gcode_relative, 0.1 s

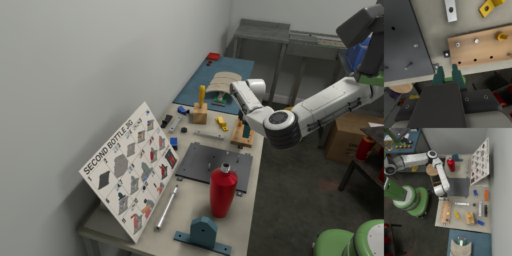R 710 -110 85, 0 0 -100, -1 -100 0, 22. Base. Camera 687 931 797, 21 -80 -57, -96 -29 4

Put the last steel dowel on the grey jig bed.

G91 G1 X-1.8 Y-23.0 Z1.8
